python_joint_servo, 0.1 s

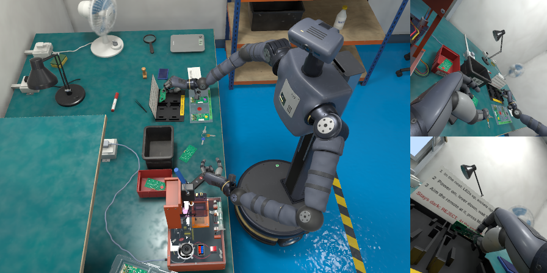R joints -2 53 -26 66 -98 -36 163, 531 -580 42, 73 -25 -64, 61 -20 77, 0, tips 15 41 123, 17 53 125, 7 44 68, -10 40 60, -21 40 55. L joints 50 49 -89 98 15 19 130, 467 29 180, -27 -95 -13, -96 26 12, 27, tips 15 -17 125, 15 -76 126, 7 -44 74, -10 -40 66, -21 -39 59. Torso joints 737. Base. Camera 760 838 1542, -19 -56 -81, -95 32 0
right.servo_j([-0.035, 0.919, -0.454, 1.146, -1.705, -0.623, 2.838])
right.gripper.move(0.000)
right.move_thumb(0.015, 0.041, 0.123)
right.move_index(0.017, 0.053, 0.125)
right.move_middle(0.007, 0.044, 0.068)
right.move_ring(-0.010, 0.040, 0.060)
right.move_little(-0.021, 0.040, 0.055)
left.servo_j([0.872, 0.863, -1.554, 1.710, 0.266, 0.337, 2.268])
left.gripper.move(0.027)
left.move_thumb(0.015, -0.017, 0.125)
left.move_index(0.015, -0.076, 0.126)
left.move_middle(0.007, -0.044, 0.074)
left.move_ring(-0.010, -0.040, 0.066)
left.move_little(-0.021, -0.039, 0.059)
torso.move(0.737)
base.move(0.000, 0.000, 0.000)

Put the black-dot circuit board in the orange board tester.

right.servo_j([-0.113, 0.960, -0.381, 1.277, -1.602, -0.605, 2.716])
right.move_thumb(0.016, 0.049, 0.120)
right.move_index(0.018, 0.043, 0.121)
right.move_middle(0.007, 0.044, 0.065)
right.move_ring(-0.010, 0.041, 0.058)
right.move_little(-0.021, 0.040, 0.053)
left.move_thumb(0.015, -0.018, 0.125)
left.move_little(-0.021, -0.040, 0.058)
